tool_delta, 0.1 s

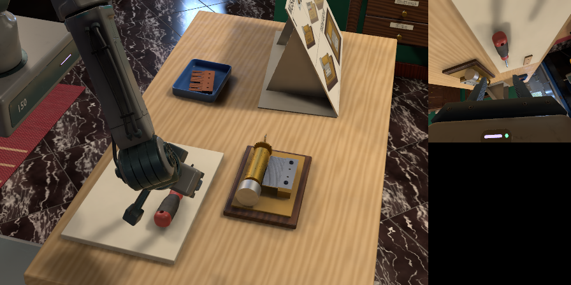R -31 780 979, 21 67 71, -90 -16 41, 57. Base. Camera 898, 2 58 81, 100 -4 0

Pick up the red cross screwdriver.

R530515494498487480500 B500500500
